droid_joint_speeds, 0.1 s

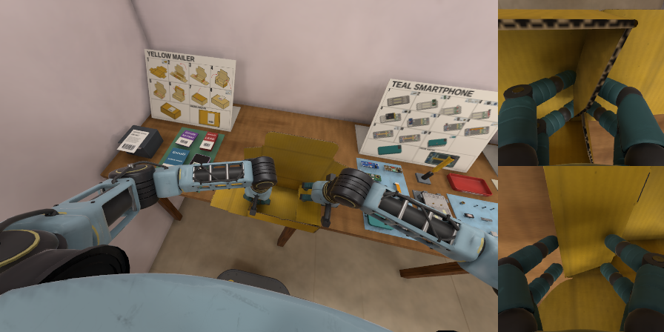R joints 44 51 -71 123 39 -78 -19, 431 -141 73, 35 7 -93, 1 100 8, 47, tips 18 -30 131, 19 33 132, -19 31 132, -19 -30 132. L joints 47 23 -78 100 41 -92 -20, 415 55 15, 15 8 -99, 4 100 8, 0, tips 19 3 129, 19 -12 128, -19 -5 127, -19 10 129. Torso joints 742. Base. Head 12 55. Camera 127 23 629, 56 11 -82, 21 -98 0

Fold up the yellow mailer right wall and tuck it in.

[-0.19, 0.06, -0.23, 0.07, -0.78, 0.16, 0.23, 0.58, 0.000, 0.000, 0.000, 0.000, 0.000, 0.000, 0.000, 0.000, 0.000, 0.000, 0.000, 0.000, 0.00, 0.00, 0.00, 0.00, 0.00, 0.00, 0.00, 1.00, 0.000, 0.000, 0.000, 0.000, 0.000, 0.000, 0.000, 0.000, 0.000, 0.000, 0.000, 0.000, 0.000, 0.000, 0.000, 0.00, 0.00, 0.00]
